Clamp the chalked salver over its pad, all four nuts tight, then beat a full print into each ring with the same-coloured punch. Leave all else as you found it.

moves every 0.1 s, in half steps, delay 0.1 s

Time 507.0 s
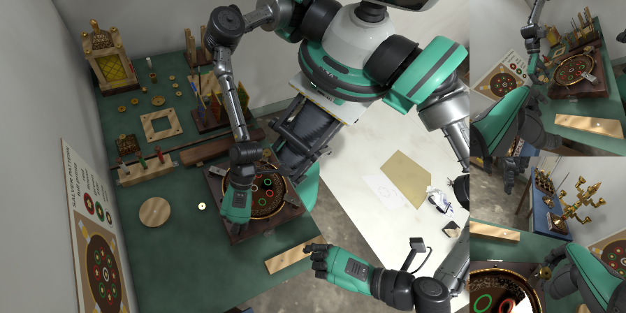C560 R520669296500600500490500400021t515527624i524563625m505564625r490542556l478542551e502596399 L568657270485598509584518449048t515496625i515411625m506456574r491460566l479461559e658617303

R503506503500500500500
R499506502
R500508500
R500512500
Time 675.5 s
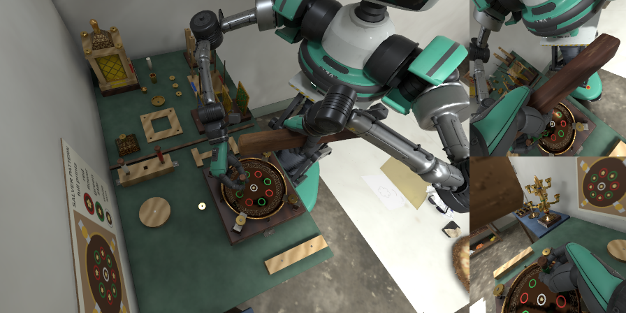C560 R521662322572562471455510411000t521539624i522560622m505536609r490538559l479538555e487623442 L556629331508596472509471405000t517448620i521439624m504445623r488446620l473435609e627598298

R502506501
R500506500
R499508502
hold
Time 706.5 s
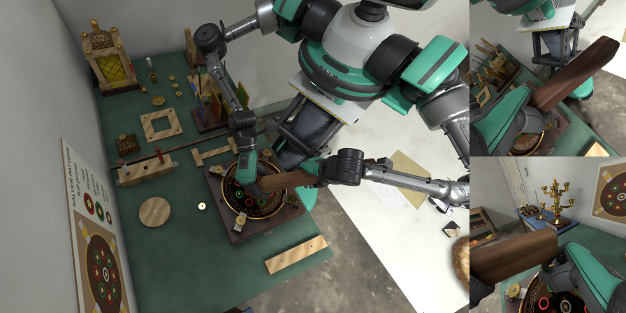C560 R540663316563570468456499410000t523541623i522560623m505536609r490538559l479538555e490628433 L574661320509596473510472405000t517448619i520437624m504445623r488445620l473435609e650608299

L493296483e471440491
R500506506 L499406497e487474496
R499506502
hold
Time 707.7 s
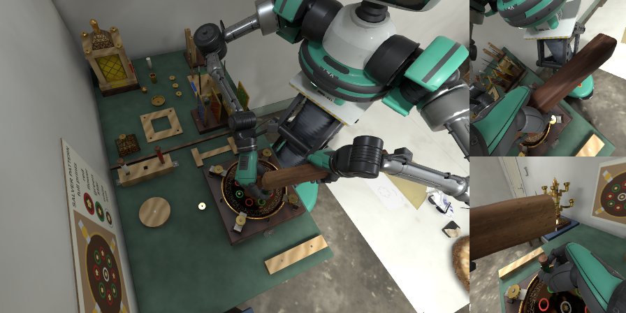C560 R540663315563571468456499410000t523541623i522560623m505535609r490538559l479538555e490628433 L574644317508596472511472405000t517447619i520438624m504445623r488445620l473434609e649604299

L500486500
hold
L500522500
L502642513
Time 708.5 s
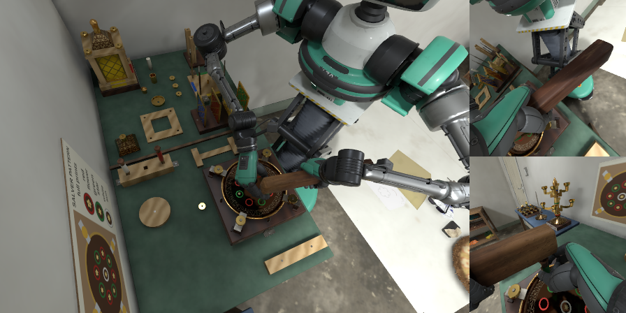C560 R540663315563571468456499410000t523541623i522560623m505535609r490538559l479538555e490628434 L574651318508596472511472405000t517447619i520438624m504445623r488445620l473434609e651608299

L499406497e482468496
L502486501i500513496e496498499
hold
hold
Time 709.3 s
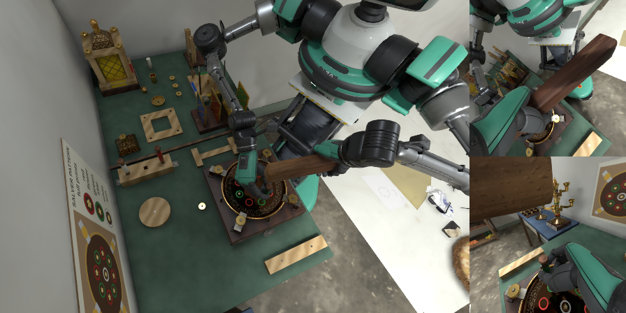C560 R540663316563570468456499410000t523541623i522560623m505536609r490538559l479538555e490628433 L573633317508596472511471405000t517447619i520438624m504445623r488445620l473434609e647601298

L508582509e515522505
L497332484e483448493
L493298483i500516495e471440491
L499406497i500514496
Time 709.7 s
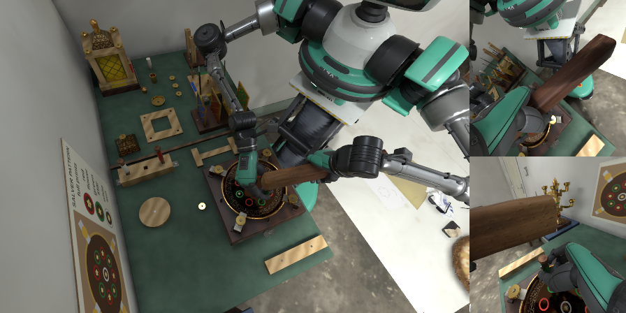C560 R540663315563571468456499410000t523541623i522560623m505535609r490538559l479538555e490628433 L573637317508596472511472405000t517447619i520438624m504445623r488445620l473434609e649604299

hold
L501498496
R502508501 L500522500i499514495
L502640513
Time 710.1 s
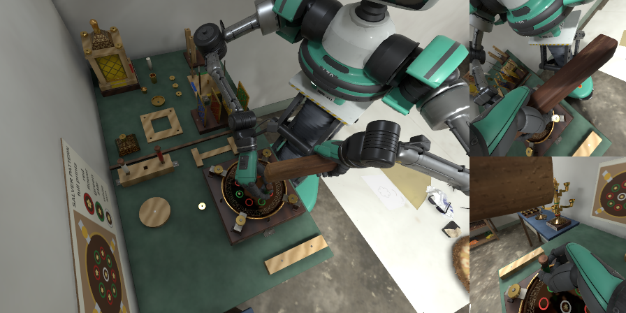C560 R540663316563570468456499410000t523541623i522560623m505535609r490538559l479538555e490628434 L573632316509596472511472405000t517448619i521438625m504445623r488445620l473434609e647601298

R499506502 L505728525e528568511
L504564508e510516503
L497332484e482448492
L493296481e478438491
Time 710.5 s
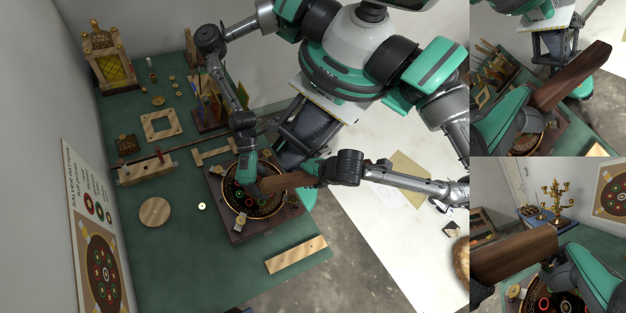C560 R540663315563571468456499410000t523541623i522560623m505535608r490538559l479538555e490628433 L574651318508596472511472405000t517447619i520438624m504445623r488445620l473434609e651608299

L499404497
hold
hold
R500508500
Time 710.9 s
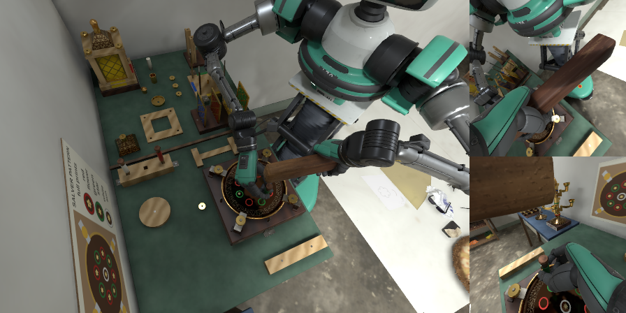C560 R540663316563570468456499410000t523541623i522560623m505535609r490538559l479538555e490628433 L573632317509596472510472405000t517447619i520438624m504445623r488445620l473434609e647601298

hold
R501506503 L499574508
L504712520
L507670517
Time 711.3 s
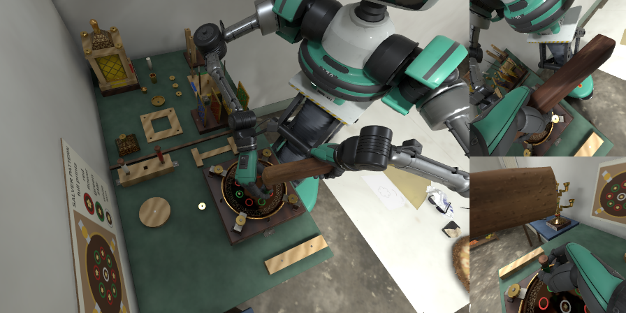C560 R540663316563570468456499410000t523541623i522560623m505535609r490538559l479538555e490628433 L573642318509596472511472405000t517447619i520438624m504445623r488445620l473434609e648602298

L502432494e497476497
R499506502m500505501 L493288481e476430490
Rt496516493m500506501 L496348492
Rt494516493 L500456500
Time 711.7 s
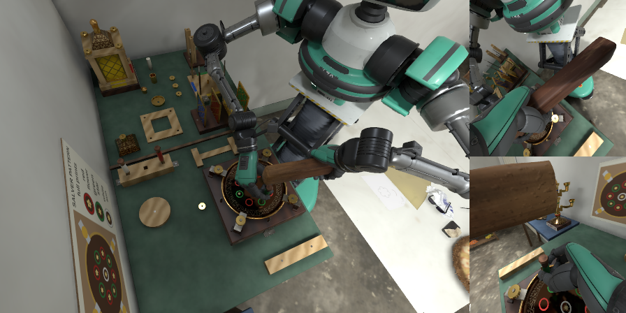C560 R540663315563571468456499410000t523541623i522560623m506536608r490538559l479538555e490628433 L573637317508596472511472405000t517447619i520438624m504445623r488445620l473435609e649602298

Rt493515494m499507503
Rt492514494m499508505
Ri498485494m498509508
L498496506
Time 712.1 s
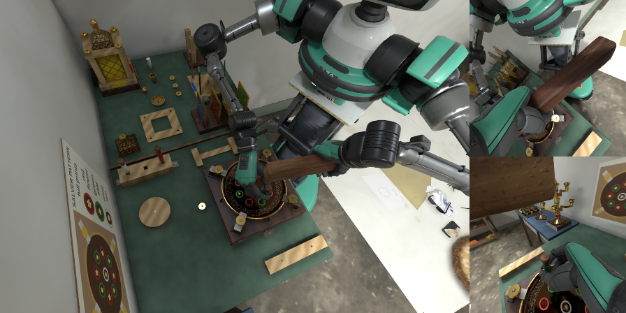C560 R540663315563571468456499410000t521543623i522561623m505540606r490538559l479538555e490628433 L573632317509596472511472405000t517447619i520438624m504445623r488445620l473435609e647601298

Rt498513495m500499503 L497496535
R499508502m500497501 L498498558
Rm500496500 L499498548
Rt496514494m499498502
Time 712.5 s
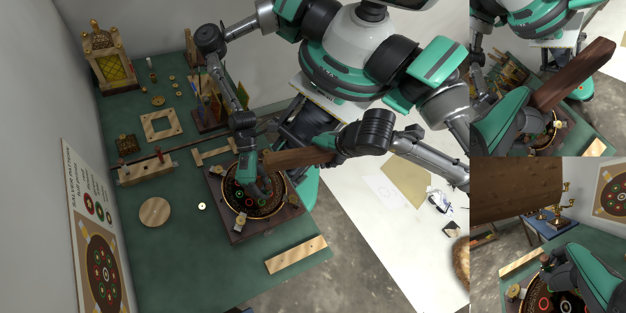C560 R540663316563570468456499410000t522542623i522560623m506538607r490538559l479538555e490628433 L573632324509596472510471405000t517447619i520438624m504445623r488445620l473434609e646601298

Rt495515493m499500503
Rt493515493m499503505 L501498498502500501500
L501498498
L502498486
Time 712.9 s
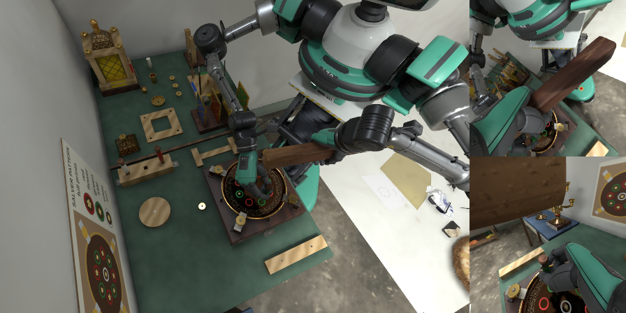C560 R540663316564570468456499410000t522541623i522560623m505536608r490538559l479538555e490628433 L573632325509596473510472405000t517447619i520438624m504445623r488445620l473435609e646601298

L507496471499502502500
L510496461
L510498463501502503500
L505498477
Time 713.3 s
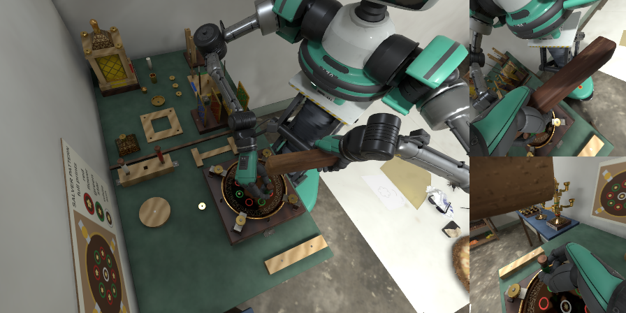C560 R540663316564570468456499410000t522540624i522560623m504536607r490538559l479538555e490628433 L575632319508596472510472405000t517447619i520438624m504445623r488445620l473435609e648601298

R499506502 L502520494
L500640513498500499500e521538507
L505728525e530560512
L506566508e511516504
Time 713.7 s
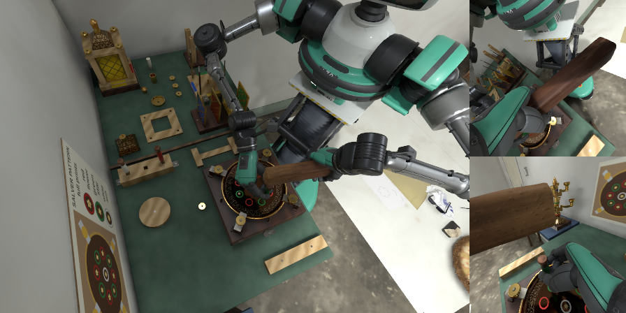C560 R540663316564570468456499410000t522540624i522560623m504536607r490538559l479538555e490628433 L575650319508596472509472405000t517447619i520438624m504445623r488445620l473434609e651604299

L497330491e482452492
L493296515e472444489
L498406552e481472494
R499508502 L502486547i500513496
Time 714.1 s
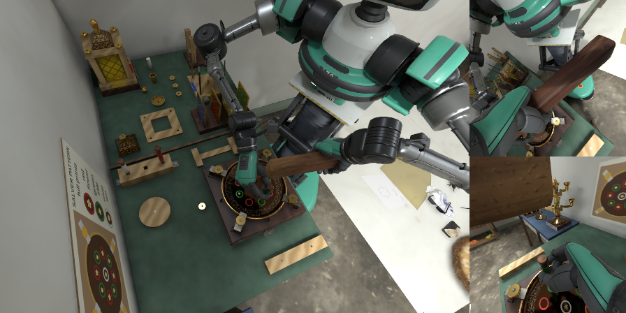C560 R540663316564570468456499410000t522540624i522559623m504536607r490538559l479538555e490628433 L575633321507596472510472405000t517447619i520438624m504445623r488445620l473434609e650601299

L500496519502500501500
hold
hold
R499506502
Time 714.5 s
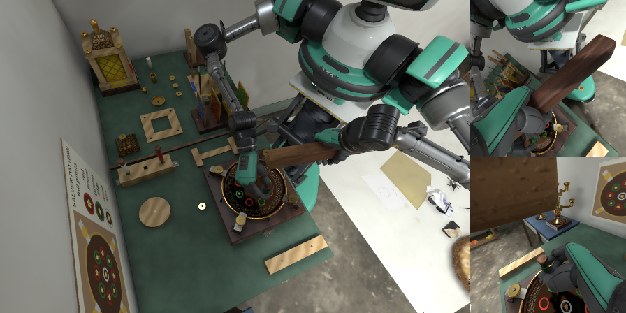C560 R540663316564570468456499410000t522540624i522559623m504536607r490538559l479538555e490628433 L575632325507596472510472405000t517447619i521438624m504445623r488445620l473434609e649601298

hold
R499500502 L501496504
R501492503 L505496512
R506486521 L509496530499500502500
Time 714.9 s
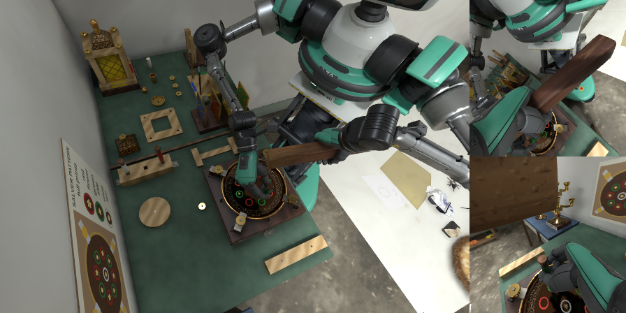C560 R540663316564571469456499410000t522540624i522560623m504536607r490538559l479538555e490628434 L575632326507596473510472404000t517447619i521438624m504445623r488445620l473434609e649601298

R514484549 L515496551
R519492571501500498500 L521496567499502502500
R524496577501500496500 L521496572499502502500
R521500565 L519496559499500502500
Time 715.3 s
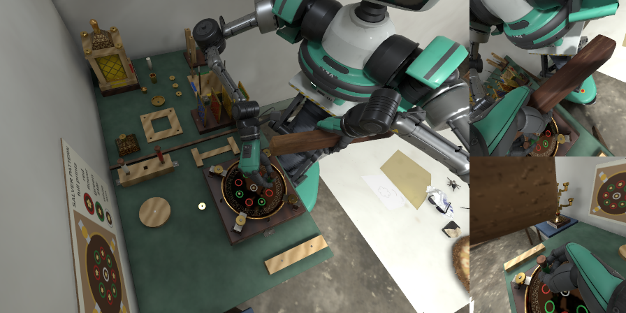C560 R543661326564570469456500410000t521540624i522559623m503536607r490538559l479538555e489628441 L578632336506596472509471405000t517447619i521438624m504445623r488445620l473434609e649600298

R514504542501498498500 L514498540499500502500
R508506521 L508498521
hold
hold
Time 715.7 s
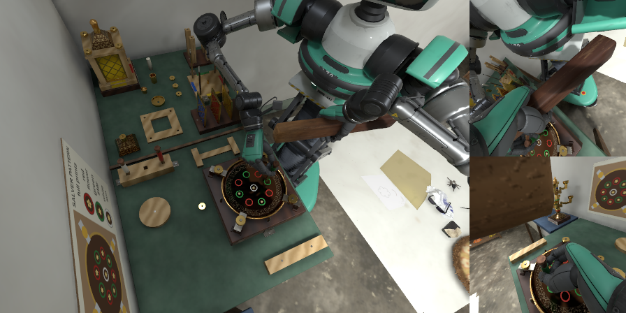C560 R545662334565570469456501410000t521539624i522559623m503536607r490538559l479538555e489629449 L581632344505596471509470405000t517447619i521438624m504445623r488445620l473434609e649600298

R500500500
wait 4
L502498501
Ll502502500
hold
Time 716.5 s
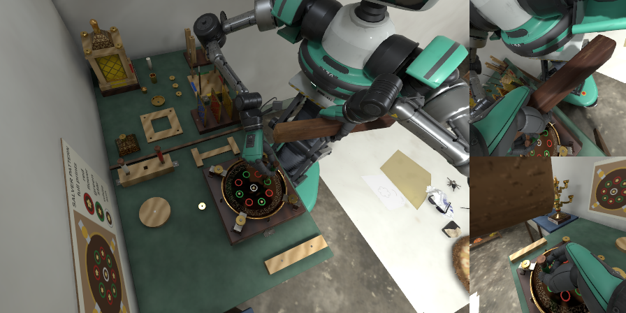C560 R545662334565569469457501410000t521539624i522559623m503536607r490538559l479538555e489629449 L581632343505596471509471405000t517447619i521438624m504445623r488445620l473434609e649600298

hold
R502496501499500497500
R502496501497500497500 L499496502
R502496501495500494500
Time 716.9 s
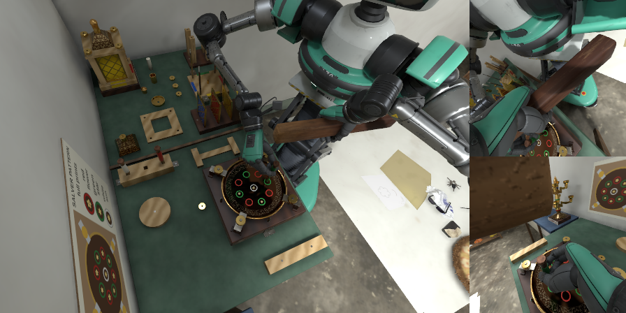C560 R545662334565569469457501410000t521539624i522559623m503536607r490538559l479538555e489629449 L581632343505596471509471405000t517447619i521438624m504445623r488445620l473434609e649600299

R503500503495500494500
hold
hold
R500498500
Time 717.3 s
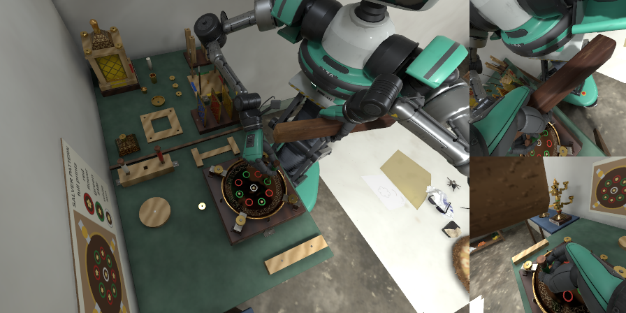C560 R546662334568566468457500410000t521539624i522559623m503536607r490538559l479538555e489630450 L581632344505596471509471405000t517447619i521438624m504445623r488445620l473434609e649600298

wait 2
R500502500
R500504500
R502506501
R499506502
R499508502
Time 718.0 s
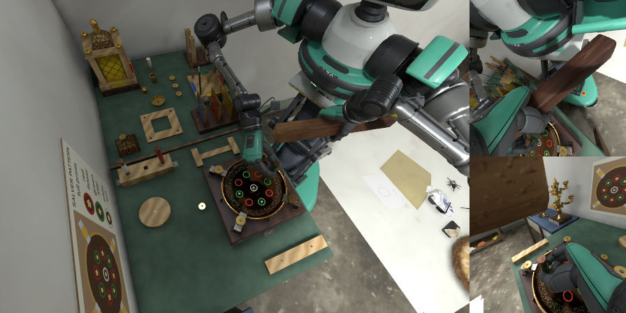C560 R546663334568566468457500410000t521539624i522559623m503536607r490538559l479538555e489630450 L581632343505596471509471405000t517447619i521438624m504445623r488445620l473434609e649600298

R499508502
R502508501
hold
hold
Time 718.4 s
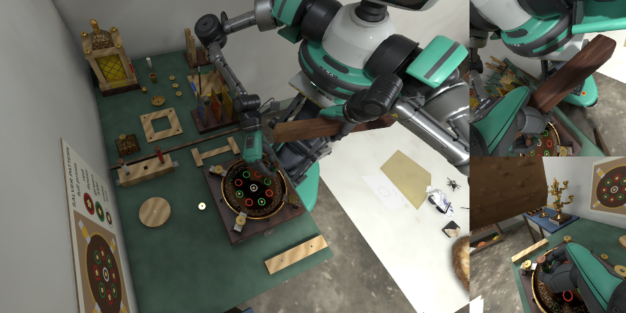C560 R546663334568566467457499410000t521539624i522559623m503536607r490538559l479538555e490630450 L581632344505596471509471405000t517447619i521438624m504445623r488445620l473434609e649600298

hold
R499506502
hold
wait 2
L503494484
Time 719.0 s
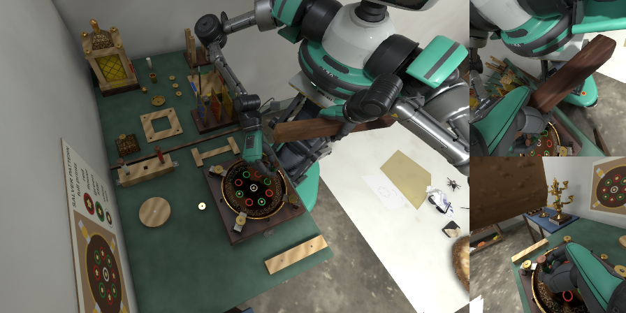C560 R546663334568566467457500410000t521539624i522559623m503536607r490538559l479538555e490630450 L581632344505596471509471405000t517447619i521438624m504445623r488445620l473434609e649600298

L503492470499500502500
L504490459
L506490462
L503492476501500503500
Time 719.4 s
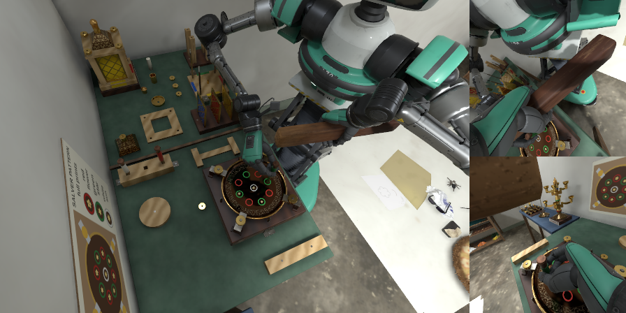C560 R546663334568566467457500410000t521539624i522559623m503536607r490538559l479538555e490630450 L582631338504596471510470405000t517447619i521438624m504445623r488445620l473434609e652600299

L502520494
L502642513500498500500e529536509
L505728523e529560513
L504562508e511516504
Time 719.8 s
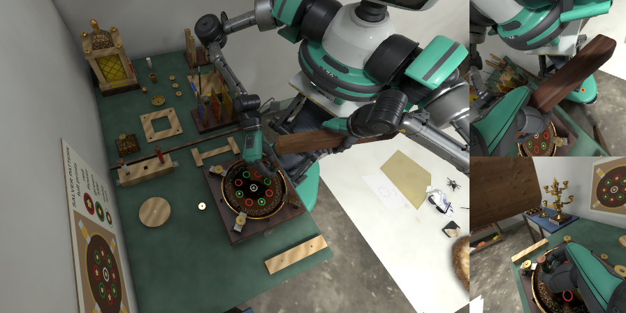C560 R546663334568566467457499410000t521539624i522559623m503536607r490538559l479538555e490630450 L582641336504596471511471405000t517447619i521438624m504445623r488445620l474434609e656603300

L496330486e480450491
L494294486499502504500i499514495l499500500
L501404498
hold
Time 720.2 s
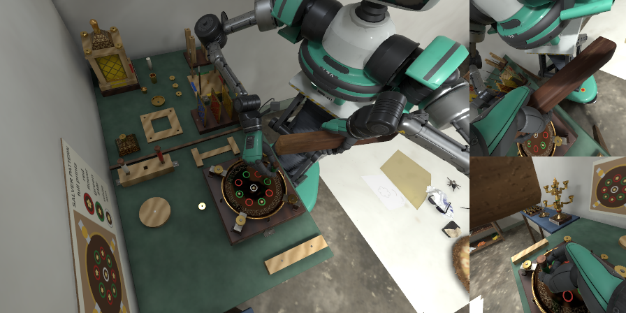C560 R546663334568566467457500410000t521539624i522559623m503536607r490538559l479538555e490630450 L582632336503596471510471405000t517447619i521438624m504445623r488445620l474434609e655600300

hold
Li500513496l500502499
hold
L499574508
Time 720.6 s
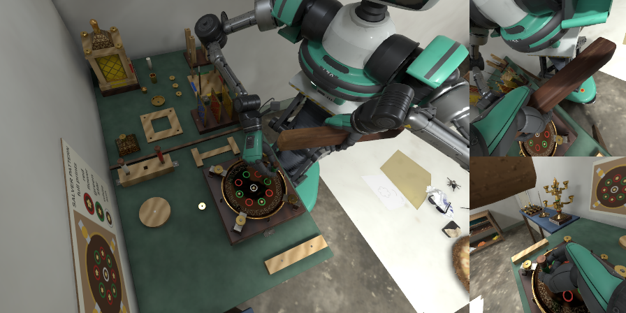C560 R546663334568566467457500410000t521539624i522559623m503536607r490538559l479538555e490630450 L582631335504596471510470405000t517447619i520439624m504445623r488445620l473434609e654600300

L502714520500498500500e527564513
L507670517e526548510
L504430495e494474498
L493286481501502504500
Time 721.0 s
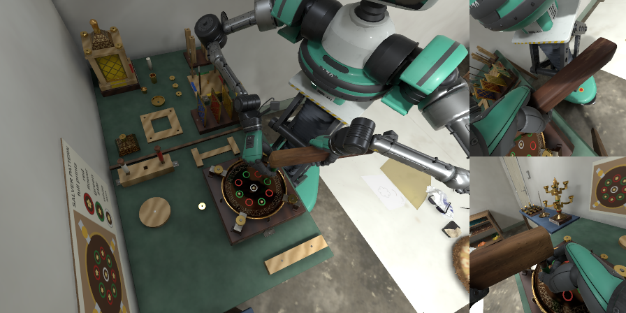C560 R546663334568566467457499410000t521539624i522559623m503536607r490538559l479538555e490631450 L583657338505596471510471405000t517447619i521438624m504445623r488445620l473435609e657608301

L496346492
L500454500
hold
L501498498
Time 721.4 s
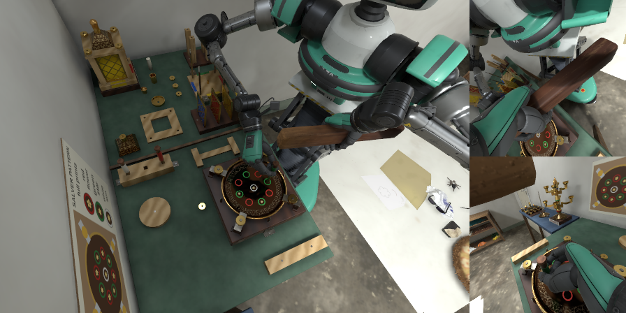C560 R546663334568566467457499410000t521539624i522559623m503536607r490538559l479538555e490630450 L582631336503596471510471405000t517447619i521438624m504445623r488445620l473435608e654600300

hold
L501520504
L502642513500498500500
L506730521e531566514
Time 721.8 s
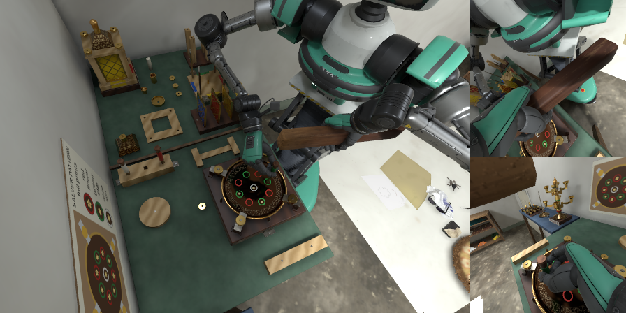C560 R546663334568566467457500410000t521539624i522559623m503535607r490538559l479538555e490630450 L582631335503596471510471405000t517447619i521438624m504445623r488445620l473435608e655600300

L506564508e513516504
R500508500 L497330484e480448491
L493294483499502502500e475440488
R501506504 L499404497l500501500
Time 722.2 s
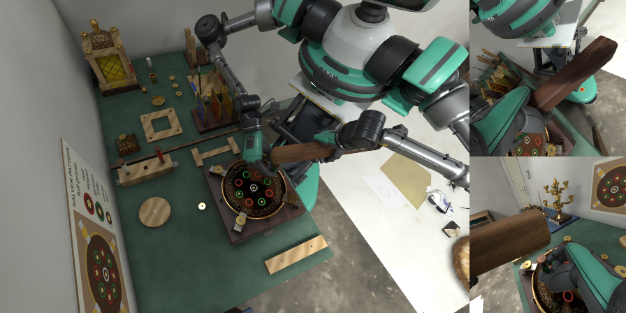C560 R546663334568566467457500410000t521539624i522559623m503535607r490538559l479538555e490630450 L582642336504596471511471405000t517447619i521438624m504445623r488445620l473434609e656603300

L502484501
R501506498 L501496498502500501500
hold
hold
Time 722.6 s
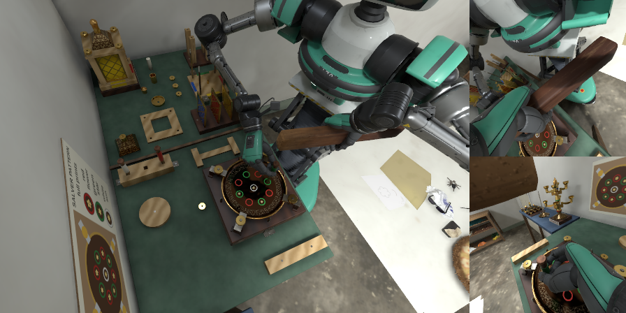C560 R546663334568566467457500410000t521539624i522559623m503535607r490538559l479538555e490631450 L582631336504596471510471405000t517447619i521438624m504445623r488445620l472434609e654600300

L500642513498498499500
L505740523e531568514
L510578509e517520505
L499328485501502503500e484450491
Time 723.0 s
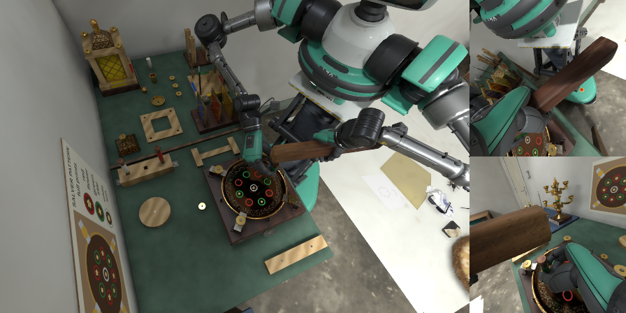C560 R546663334568566467457499410000t521539624i522559623m503535607r490538559l479538555e490631450 L582656338505595471511470405000t517447619i521438624m504445623r488445620l472434609e657607301

L494294486501502504500e476440490
L498406499
L500486500
hold
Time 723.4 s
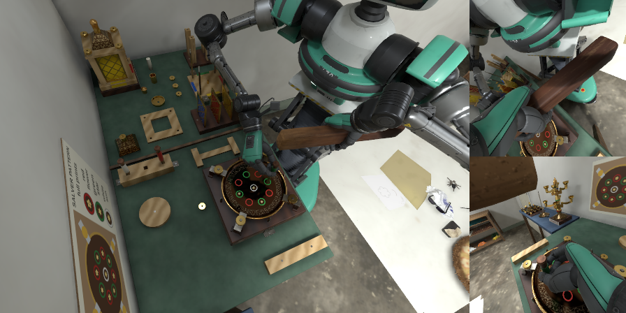C560 R546663334568566467457500410000t521539624i522559623m503535607r490538559l479538555e490630450 L582630336503595470510470405000t517447619i521438624m504445623r488445620l472434609e654599300

hold
L500496500
hold
L500496500
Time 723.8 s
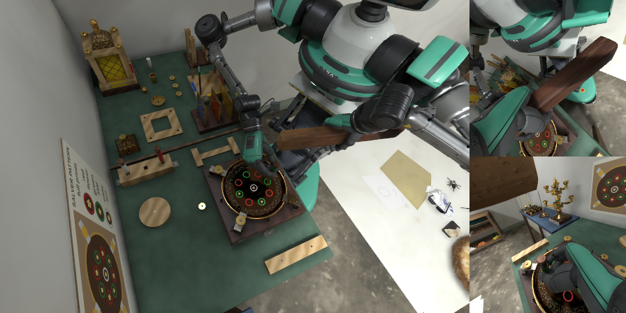C560 R546663334568566467457500410000t521539624i522559623m503535607r490538559l479538555e490630450 L582631335504596471510470405000t517447619i521438624m504445623r488445620l472434609e654600300

hold
hold
L501642511
L505740523e533570515
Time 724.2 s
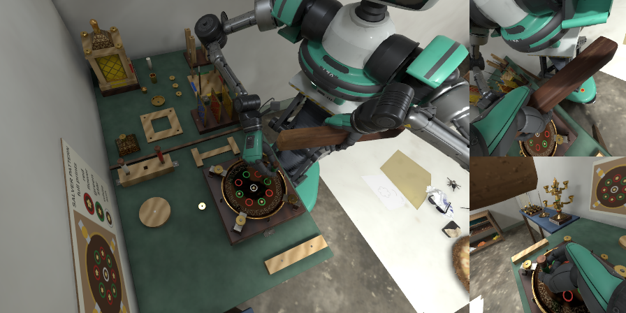C560 R546663334568566467457500410000t521539624i522559623m503535607r490538559l479538555e490630450 L582631335504596471510470405000t517447619i521438624m504445623r488445620l472434609e654600300

R500508500 L507578511e515520505
L496328486e478446491
R499506504 L495294484
L501406498
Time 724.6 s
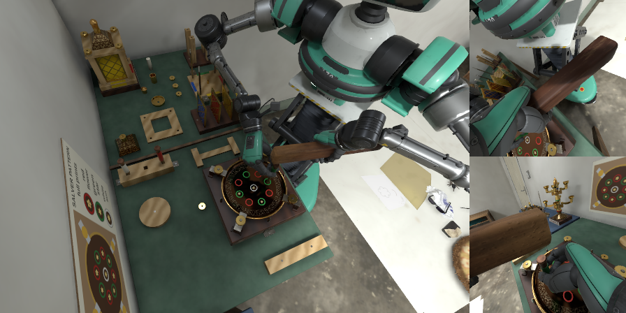C560 R546663334568566467457500410000t521539624i522559623m503535607r490538559l479538555e490631450 L582642336504596471510470405000t517447619i521438624m504445623r488445620l472434609e656603300

hold
hold
hold
hold
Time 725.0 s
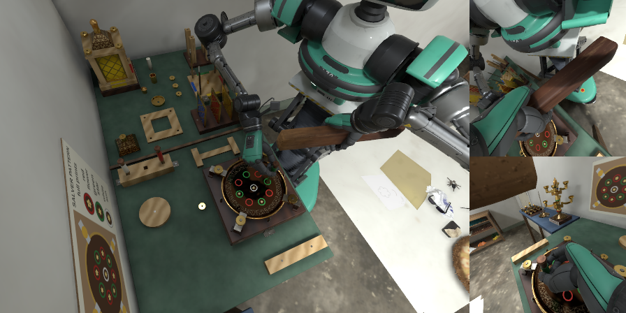C560 R546663334568566467457499410000t521539624i522559623m503535607r490538559l479538555e490630450 L582631335504596471510470405000t517447619i521438624m504445623r488445620l472434609e654600300

L500642513
L505740523e533568515
L510578509e515520507
L497328484e480448491
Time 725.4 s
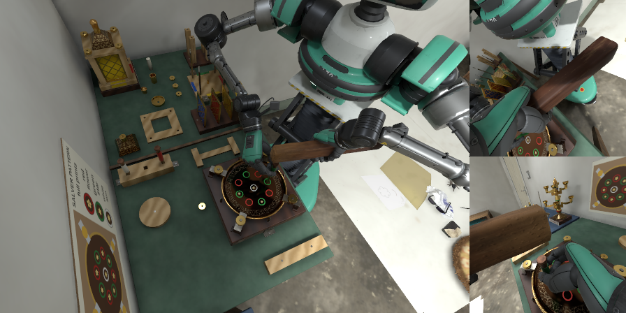C560 R546663334568566467457499410000t521539624i522559623m503535607r490538559l479538555e490631450 L582655338505596471510471405000t517447619i521438624m504445623r488445620l472434609e657607301

L494294486e474440490
L500406500
hold
hold
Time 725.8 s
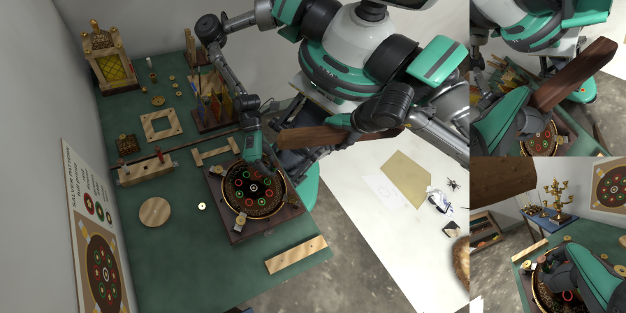C560 R546663334568566467457499410000t521539624i522559623m503535607r490538559l479538555e490630450 L582630336503595470510470405000t517447619i521438624m504445623r488445620l472434609e654600300

hold
hold
L500642513
L505740523e533568515
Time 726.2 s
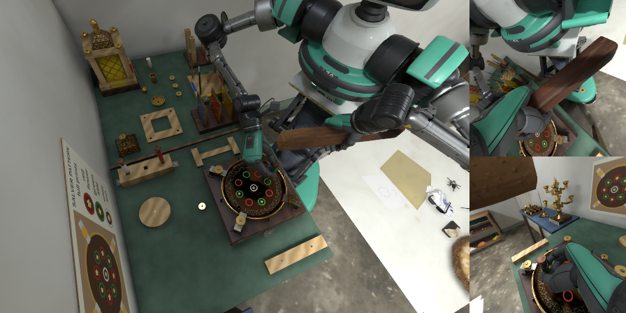C560 R546663334568566467457500410000t521539624i522559623m503535607r490538559l479538555e490630450 L582631335504596471510470405000t517447619i521438624m504445623r488445620l472434609e654600300

L508578509e517520505
L497328484e480446491
L492294485
L500406500
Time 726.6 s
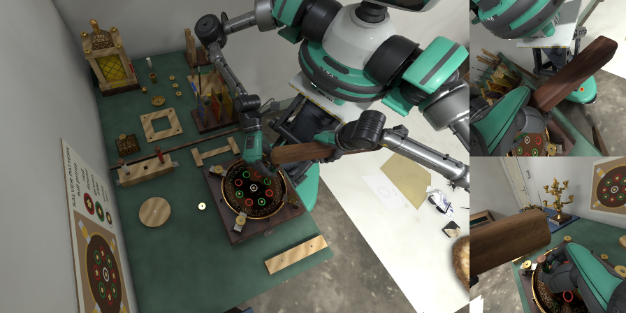C560 R546663334568566467457500410000t521539624i522559623m503535607r490538559l479538555e490630450 L582642336504596471510470405000t517447619i521438624m504445623r488445620l472434609e656603300

L502486501
R501508498
hold
hold
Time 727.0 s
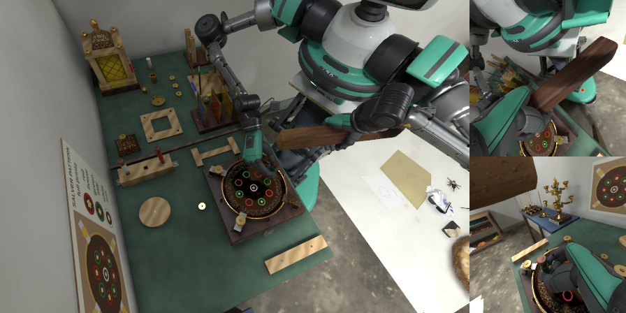C560 R546663334568566467457499410000t521539624i522559623m503535607r490538559l479538555e490630450 L582631336504596471510470405000t517447619i521438624m504445623r488445620l472434609e654600300

R501506503 L500642513
L505740523e533570515
L508578509e515520505
L497328484e478450491
